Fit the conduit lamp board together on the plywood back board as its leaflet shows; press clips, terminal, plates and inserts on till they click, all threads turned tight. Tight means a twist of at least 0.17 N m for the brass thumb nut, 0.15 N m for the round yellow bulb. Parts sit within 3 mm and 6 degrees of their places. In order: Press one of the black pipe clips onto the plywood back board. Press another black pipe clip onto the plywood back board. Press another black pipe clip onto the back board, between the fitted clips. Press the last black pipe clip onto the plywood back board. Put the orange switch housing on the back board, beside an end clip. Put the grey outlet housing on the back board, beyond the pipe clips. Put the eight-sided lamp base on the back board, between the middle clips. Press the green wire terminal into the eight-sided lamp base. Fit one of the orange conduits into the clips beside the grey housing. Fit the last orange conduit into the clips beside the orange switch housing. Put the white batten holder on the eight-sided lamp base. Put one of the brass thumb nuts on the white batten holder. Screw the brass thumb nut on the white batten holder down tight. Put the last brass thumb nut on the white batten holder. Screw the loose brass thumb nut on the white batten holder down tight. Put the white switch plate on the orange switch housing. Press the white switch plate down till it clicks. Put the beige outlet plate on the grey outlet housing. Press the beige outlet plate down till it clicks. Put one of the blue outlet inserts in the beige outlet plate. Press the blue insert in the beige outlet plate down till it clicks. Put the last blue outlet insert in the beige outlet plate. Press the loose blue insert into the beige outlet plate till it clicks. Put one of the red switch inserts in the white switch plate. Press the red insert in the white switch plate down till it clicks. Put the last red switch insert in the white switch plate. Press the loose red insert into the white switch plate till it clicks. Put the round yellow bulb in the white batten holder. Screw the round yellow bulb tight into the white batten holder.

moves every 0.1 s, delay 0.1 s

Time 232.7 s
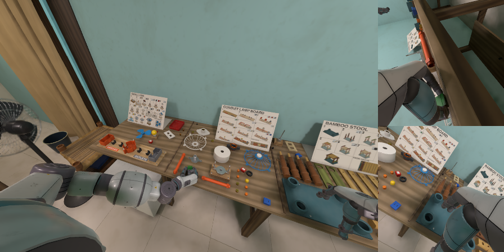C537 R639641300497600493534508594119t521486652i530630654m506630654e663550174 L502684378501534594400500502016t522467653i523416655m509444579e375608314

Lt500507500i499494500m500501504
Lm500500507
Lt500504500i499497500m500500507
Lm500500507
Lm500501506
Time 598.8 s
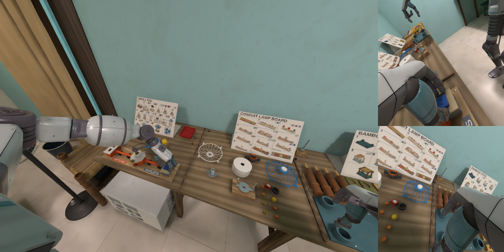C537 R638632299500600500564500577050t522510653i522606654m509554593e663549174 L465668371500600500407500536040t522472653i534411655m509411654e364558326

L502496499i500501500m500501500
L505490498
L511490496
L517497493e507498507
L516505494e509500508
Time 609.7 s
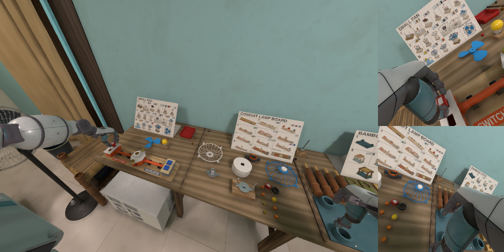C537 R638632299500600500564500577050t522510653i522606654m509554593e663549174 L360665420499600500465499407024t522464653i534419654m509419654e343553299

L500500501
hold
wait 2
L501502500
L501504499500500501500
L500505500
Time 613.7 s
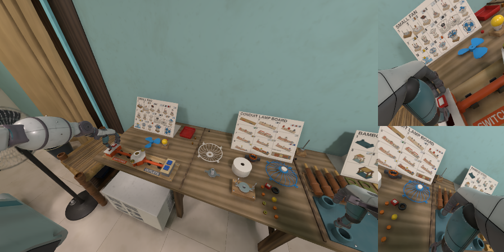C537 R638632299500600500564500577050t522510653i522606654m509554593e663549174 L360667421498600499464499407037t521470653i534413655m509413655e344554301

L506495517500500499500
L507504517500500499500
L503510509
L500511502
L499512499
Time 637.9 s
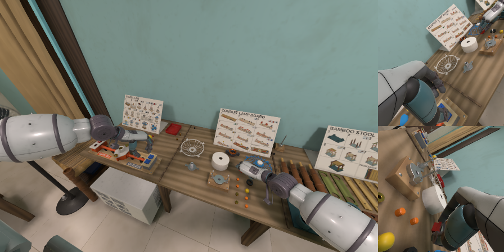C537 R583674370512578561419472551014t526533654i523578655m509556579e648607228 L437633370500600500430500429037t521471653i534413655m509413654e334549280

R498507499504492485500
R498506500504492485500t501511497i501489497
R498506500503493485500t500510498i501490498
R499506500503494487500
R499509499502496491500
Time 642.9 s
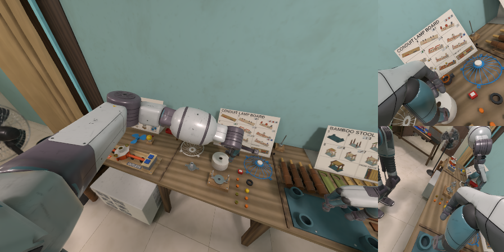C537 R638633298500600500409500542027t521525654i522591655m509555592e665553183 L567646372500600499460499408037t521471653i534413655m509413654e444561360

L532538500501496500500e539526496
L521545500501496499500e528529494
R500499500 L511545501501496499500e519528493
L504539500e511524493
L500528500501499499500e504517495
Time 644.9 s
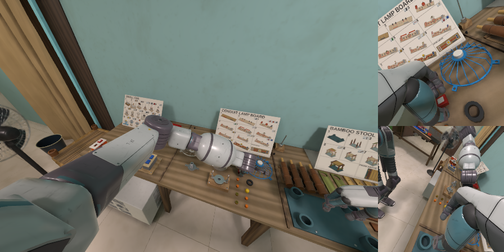C537 R638633298500600500409500542027t521525654i522591655m509555592e665553183 L584681372500600500464500407037t521470653i534413655m509413654e466583354

Lt500493500i500505500m500505500
Li500505500
Lt500495500i500505500m500505500
Lt500496500i500505500m500505500
Lt500496500i500505500m500505500
Lt500500499i500505500m500505500
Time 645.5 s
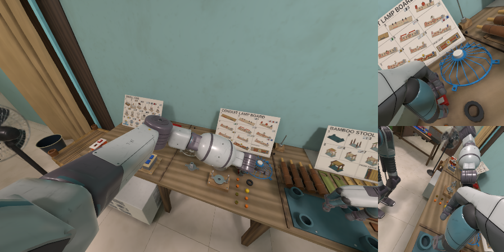C537 R638633298500600500409500542027t521525654i522591655m509555592e665553183 L584681372500600500464500407023t521463653i534420655m509420654e466583354

Lt500496498i500502499m500501499
Lt501488497i499504499m500504498
Lt502480495i499506498m499506497
L500499500t502481495i499508498m499508497
L500490500t502482495i498510497m499509497
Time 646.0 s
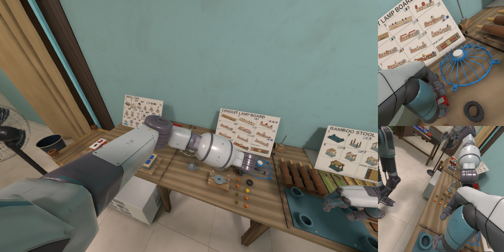C537 R638633298500600500409500542027t521525654i522591655m509555592e665553183 L584681372500600500464500407019t522461653i534421655m509422654e466583354

L500481500
L500476500
L500478499i499510497e498486505
L501486500
L500495501
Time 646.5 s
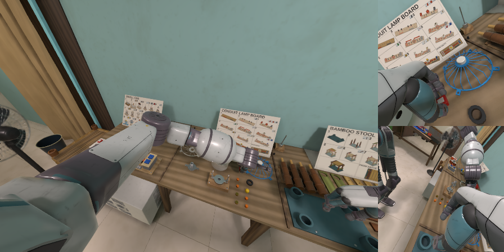C537 R638633298500600500409500542027t521525654i522591655m509555592e665553183 L585671372501600500464500407018t522461653i533422655m509422654e465577356

hold
hold
hold
hold
L499487500500498500500
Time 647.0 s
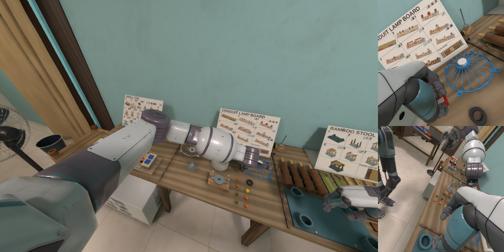C537 R638633298500600500409500542027t521525654i522591655m509555592e665553183 L584670372500600500464500407018t522461653i534422655m509422654e465577356

L495474501500496500500
L482468504500494500500e484481506
L467472506500492500500e473481507
L456481509500491500500e463487506
L449493510499491501500e458494503
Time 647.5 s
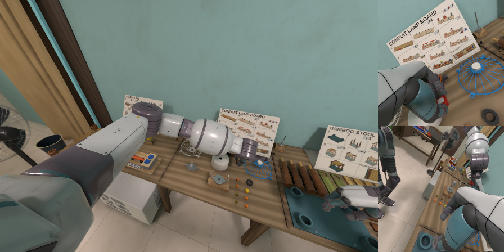C537 R638633298500600500409500542027t521525654i522591655m509555592e665553183 L571656375501600501476501403018t522461653i534422655m509422654e453570359

L447500510499491501500e456497500
L447500511500492500500e456496499
L447501510500492501500e456496497
L447501510499491501500e457497495
L447499511500491501500e458495493
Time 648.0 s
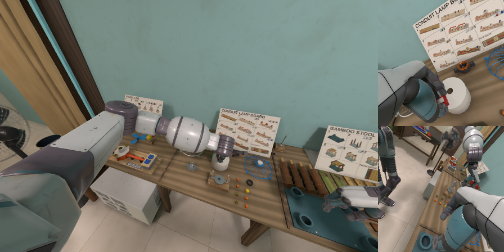C537 R638633298500600500409500542027t521525654i522591655m509555592e665553183 L545656380501600500490500401018t522461653i534422655m509422654e433569358

L446501510500491501500e458496492
L447501510499491500500e458496490
L448500511499491500500e459495489
L448500511500492501500e460494487
L447501510500492501500e461495485
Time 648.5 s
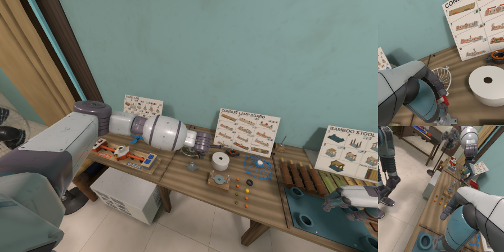C537 R638633298500600500409500542027t521525654i522591655m509555592e665553183 L513656386501600500508500400018t522461653i534422655m509422654e405566352

L447500510500491500500t501482495e461494484
L447500510500491500500e462494483
L447500510500492501500e464495481
L448499511500491501500e465494480
L448500510500491500500e467493479
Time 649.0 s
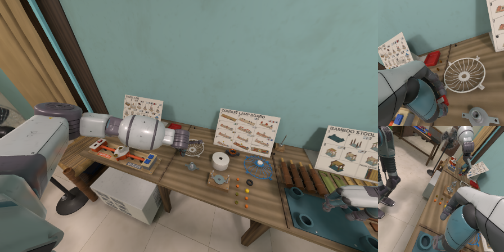C537 R638633298500600500409500542027t521525654i522591655m509555592e665553183 L484656392501600501525501403018t521461653i534422655m509422655e384562342

L447501510500491500500e467494479
L447499511500491501500e469493478
L447501510500492501500e471494477
L448498511500492500500e473493477
L447501509500491501500e474495477
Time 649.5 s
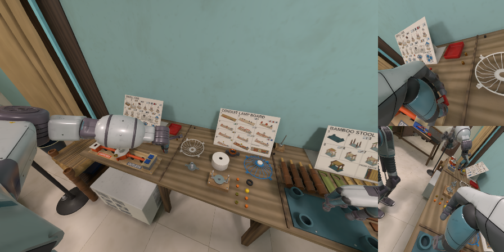C537 R638633298500600500409500542027t521525654i522591655m509555592e665553183 L455656398500600500540500408018t521461653i534422655m509422655e367559329

L447500510500491501500e476495477
L448499511500491500500e477493477
L448501510500491500500e479494478
L447501510500492500500e481495479
L447499510500492500500e482495479
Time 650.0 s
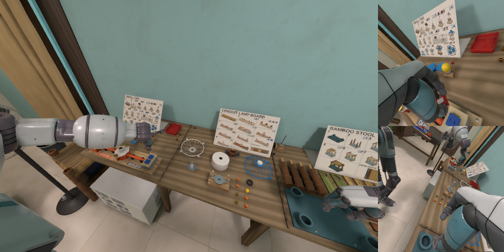C537 R638633298500600500409500542027t521525654i522591655m509555592e665553183 L429657403500600500553500415018t521461653i534422655m509422655e357557319

L447499510501491501500e485495481
L448499511501491501500
L447499511500491500500
L447501509500491500500
L447500510501492500500
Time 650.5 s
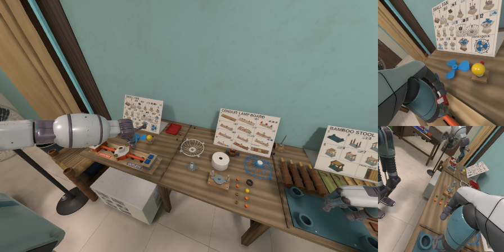C537 R638633298500600500409500542027t521525654i522591655m509555592e665553183 L397656409500600500568500427018t521461653i534422655m509422655e348554307

L447500510501492501500
L447499510500491501500
L447500510500491500500
L447500510500491500500
L448499510501492501500
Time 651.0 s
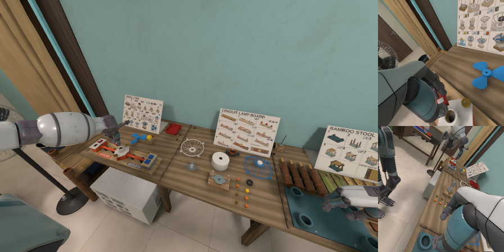C537 R638633298500600500409500542027t521525654i522591655m509555592e665553183 L368657414500600500579500439018t521461653i534422655m509422655e345553302

L448500510501492501500e499497499
L447500510500491500500
L448499511501491500500
L448500510501491501500
L449501509500492501500
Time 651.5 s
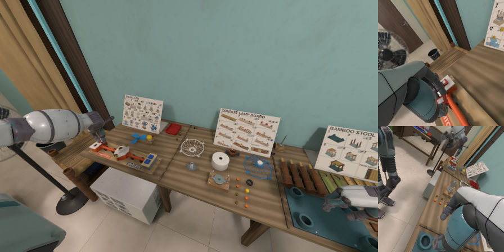C537 R638633298500600500409500542027t521525654i522591655m509555592e665553183 L339656420501600501588500453018t521461653i534422655m509422655e345553302

L455507509500492501500
L464514507501493501500
L480519504501496501500
L494519501500498501500e507504510
L501512500
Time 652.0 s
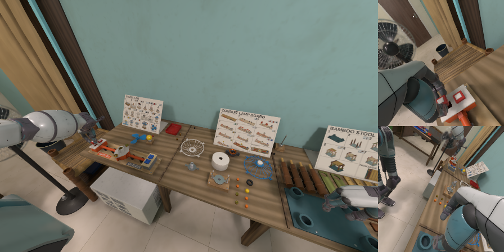C537 R638633298500600500409500542027t521525654i522591655m509555592e665553183 L323664423500600500592500462018t521461653i534422655m509422655e349556308

hold
hold
hold
L499502500500499500500
L499504501500497500500
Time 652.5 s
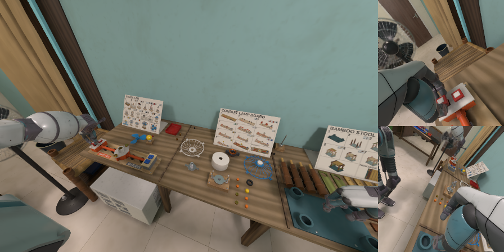C537 R638633298500600500409500542027t521525654i522591655m509555592e665553183 L323664423500600501593500462018t521461653i534422655m509422655e349556309

L499504501
L499504500
L498503499
L498503499
L499504500
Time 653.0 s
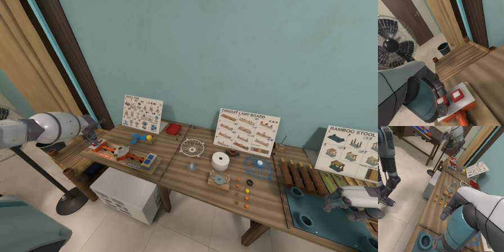C537 R638633298500600500409500542027t521525654i522591655m509555592e665553183 L322666423500600501593500464018t521461653i534422655m509422654e350557310

L500505500
hold
hold
L500500500
hold
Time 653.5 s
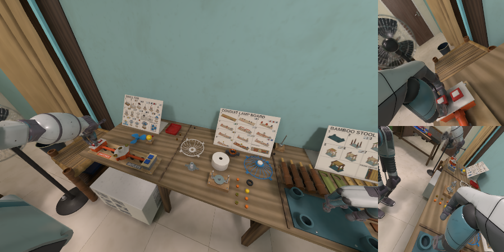C537 R638633297500600500409500542027t521525654i522591655m509555592e665553182 L323668423500600501593500464018t521461653i534422655m509422655e351558310

hold
hold
hold
L500501500
hold
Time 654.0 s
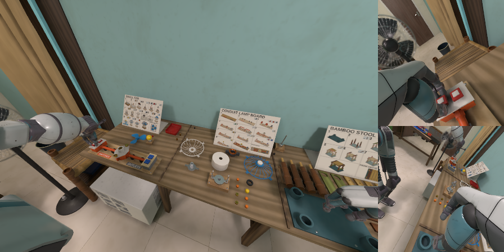C537 R638633298500600500409500542027t521525654i522591655m509555592e665553183 L322668423500600501593500464018t521461653i534422655m509422655e351558311

hold
hold
Lt500491498i499505499m500505498
Lt501500500i500501500m500501500
Lt500501500i500499500m500499500
hold
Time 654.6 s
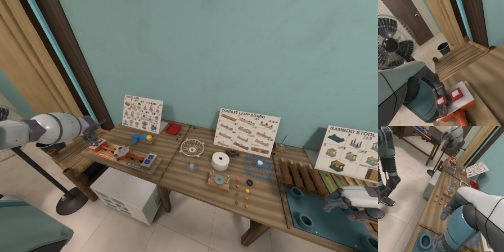C537 R638633298500600500409500542027t521525654i522591655m509555592e665553183 L322668423500600501593500464021t521463654i534421655m509421655e351558311

Lt500500499i500499500m500499500
Li500499500m500498500
Lt500505500i500495500m500495500
Lt500506500i500494499
Lt500504501i500496500
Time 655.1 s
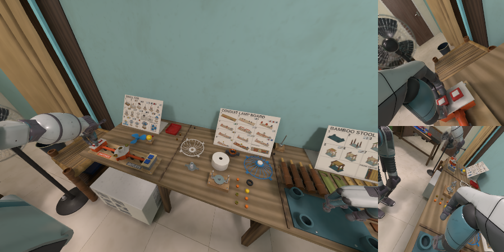C537 R638633298500600500409500542027t521525654i522591655m509555592e665553183 L322668423500600501593500464030t521467653i534416655m509416655e351558311

Lt500501500i500499500
L499496500
L497488501i500501500
L492487503
L485496506
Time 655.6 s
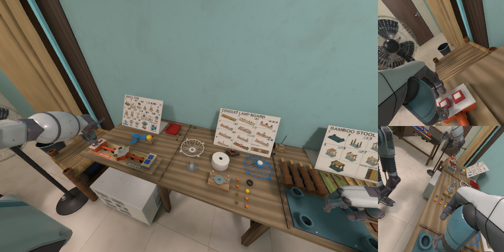C537 R638633298500600500409500542027t521525654i522591655m509555592e665553183 L321664424500600501593501464032t521468653i534416655m509415655e350557310

L486505506
L493509504
L498509501500500500500
L499511499
L499513499
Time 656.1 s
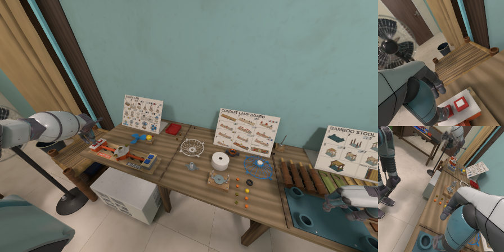C537 R638633298500600500409500542027t521525654i522591655m509555592e665553183 L317666426501600500593499464032t521468653i534416655m509415655e352559313

Lt501500501
Lt501501501
hold
hold
L498513501t501502501
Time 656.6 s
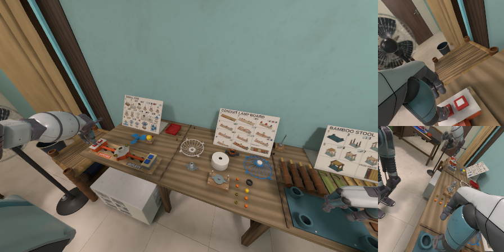C537 R638633298500600500409500542027t521525654i522591655m509555592e664553184 L317666426502600500593498464031t521467653i534416655m509415655e352559313

L498515501
hold
hold
hold
L499504501t501505501i500498500m500498500
L501492501t501509501i500495500m500495500
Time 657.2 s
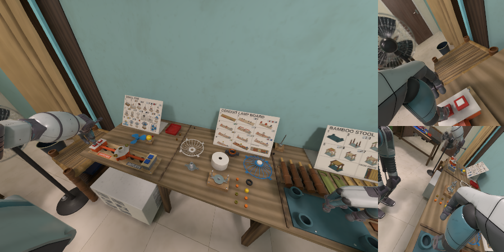C537 R637633298500600500409500542027t521525654i522591655m509555592e664553184 L317666426502600500593498464031t522467653i534416655m509415655e351559313

L510480503500503502500t500515501i500491500m500492500
L523472503500506502500t500513500i500490500m500490500
L539479504500507501500t499507500i500492500m500492500e497489496
L548492505500507500500
L552500508500507500500i500498500
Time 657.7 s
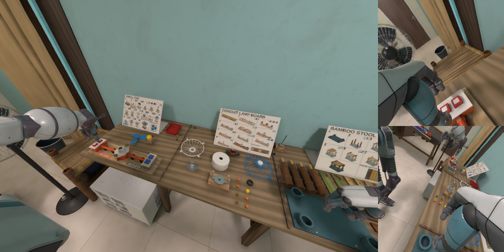C537 R638633298500600500409500542027t521525654i522591655m509555592e665553183 L330657428500600501590500457058t522482654i534404655m509404655e349555310

L551504508499507500500
L551501509499507499500
L552499507500507499500
L553500506500507500500e509499512
L552500506500507500500e510498514
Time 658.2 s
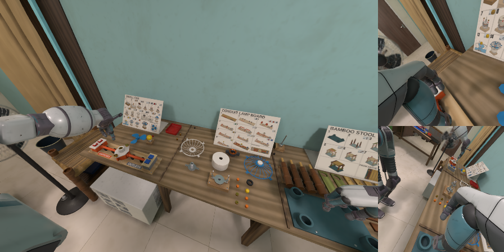C537 R638633298500600500409500542027t521525654i522591655m509555592e665553183 L359657431500600501583500445059t521483654i534403655m509403655e353555314

L552499508499507499500
L551500508499507500500
L551500507500507500500
L552501506500508499500
L551500507500507499500e516501517
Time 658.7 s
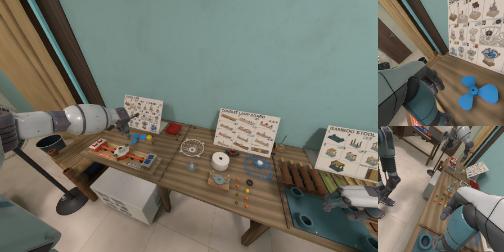C537 R638633298500600500409500542027t521525654i522591655m509555592e665553183 L387656434500600501575501434059t521483654i534403655m509403655e359556321

L552499507500507500500e519500520
L551499507500507500500e519501519
L546503506499507500500
L532507505500505500500
L516513502
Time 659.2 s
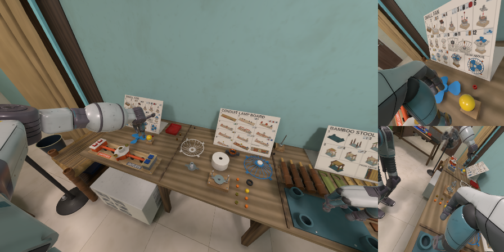C537 R638633298500600500409500542027t521525654i522591655m509555592e665553183 L413656438500600500566500425059t521483654i534403655m509403655e369558331

L504511500500501499500
L500504500
hold
hold
L506505508
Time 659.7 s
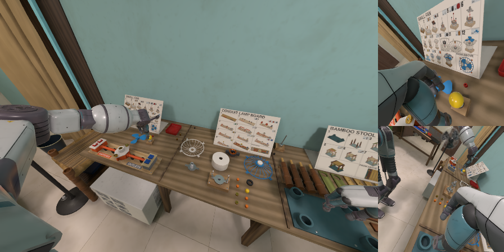C537 R638633298500600500409500542027t521525654i522591655m509555592e665553183 L416660439500600500565500424059t521483654i534403655m509403655e370559332

L511509515
L511513515
L507514510
L504516505e511505507
L501516501
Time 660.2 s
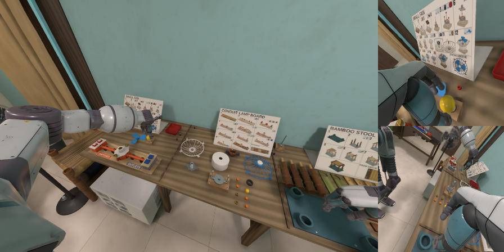C537 R638633298500600500409500542027t521525654i522591655m509555592e665553183 L420666444500600500565500424059t521483654i534403655m509403655e377562337

L500516500
L499516499
L499510500
hold
hold
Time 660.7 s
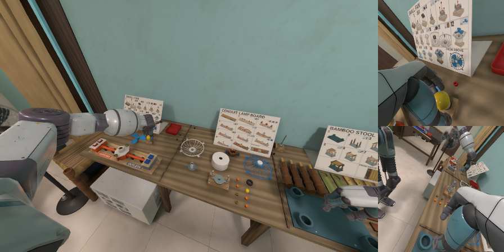C537 R638633298500600500409500542027t521525654i522591655m509555592e665553183 L420673445500600500565500424059t521483654i534403655m509403655e379565338

hold
Lt500497500i500502500m500502500
Lt500494500i500505500m500506500
Li500505500
Lt500494500i500505500m500506500
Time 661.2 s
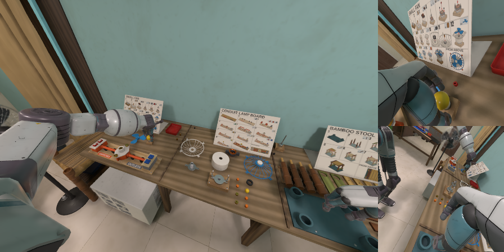C537 R638633298500600500409500542027t521525654i522591655m509555592e665553183 L420673445500600500565500424055t521480654i534405655m509405655e379565338

Lt500495500i500505500m500506500
Lt500495500i500506500m500506500
Lt500495500i500506500m500506500
Lt500494500i500506500m500506500
Lt500499499i500506500m500501499
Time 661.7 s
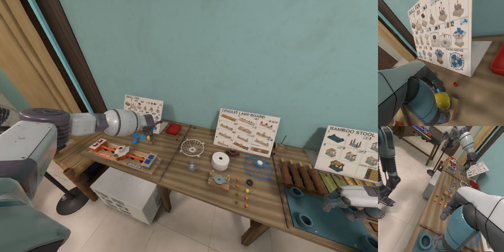C537 R638633298500600500409500542027t521525654i522591655m509555592e665553183 L420673445500600500565500424038t522473654i534414655m509415655e379565338

Lt500492498i499503499m500503498
Lt501485496i499505498m500506497
Lt501481496i499506498m500507498
L501498500t501486497i499505498m500506498
L501491500i499506499
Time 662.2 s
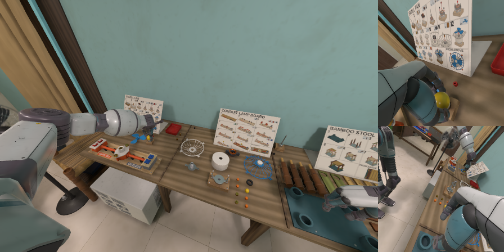C537 R638633298500600500409500542027t521525654i522591655m509555592e665553183 L420673445500600500565500424035t522471653i534415654m509416654e379565338

L500483500
L499478500t501486497
L499477499m500507498
L500478499i499507498e495488499
L500480500t501486497
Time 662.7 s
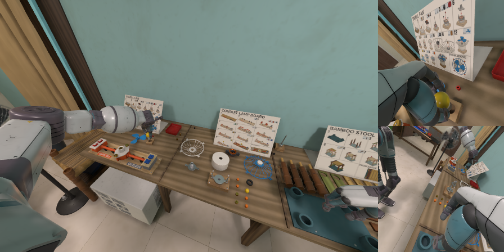C537 R638633298500600500409500542027t521525654i522591655m509555592e665553183 L420663445500600501565500424034t522470653i534415655m509416654e376560336

L500488500t501485497
Li499507498
L500500500
Lt501484497i499508499m499508498
L500498500500499500500
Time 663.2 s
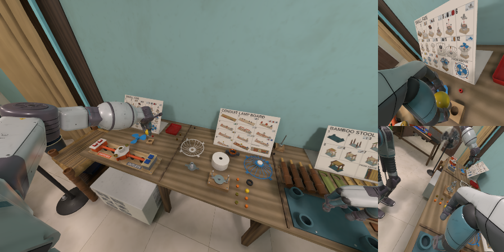C537 R638633298500600500409500542027t521525654i522591655m509555592e665553183 L420658445500600500565500424034t522470653i534415654m509416654e375559336

L498488498500496500500i499508498
L494478495500492500500t501483496
L484476486500488500500i499509498m500508497
L473481475499485500500
L465488469499484500500e477491481
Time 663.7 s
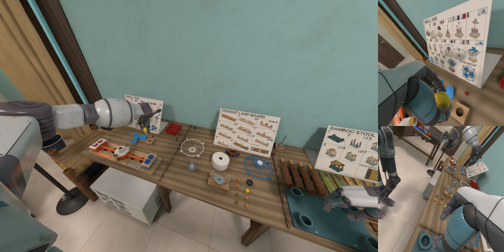C537 R638633298500600500409500542027t521525654i522591655m509555592e665553183 L415649440500600501575500434034t522470653i534415654m508416654e369556331

L462494467499483500500
L461496466499483500500
L461496466499483500500
L461496465499483500500
L462498465499483500500
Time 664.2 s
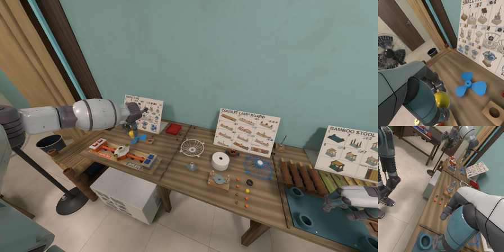C537 R638633298500600500409500542027t521525654i522591655m509555592e665553183 L394646422500600501592500461034t522470653i534415655m508416654e356553318

L465499469499484500500e484495480
L470502474499487500500
L483509485499492500500
L494517494498496501500
L500512500
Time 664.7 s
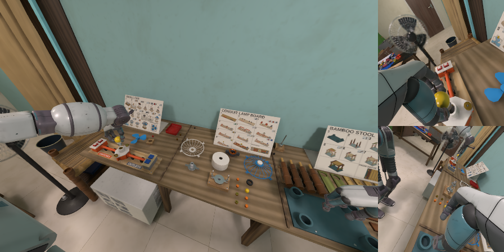C537 R638633298500600500409500542027t521525654i522591655m509555592e665553184 L380648409501600501598500483034t522470653i534415655m508416654e351553312

hold
hold
hold
hold
hold
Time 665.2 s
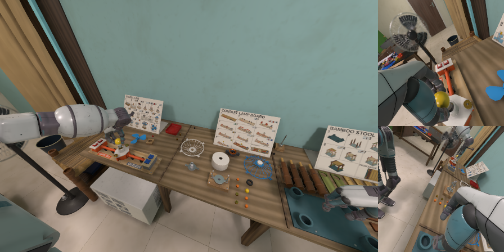C537 R638633298500600500409500542027t521525654i522591655m509555592e665553183 L380650409500600500599500483034t522470653i534415655m508416654e352553313

L499503501
L499506500
L498507499
L497506499
L498507499
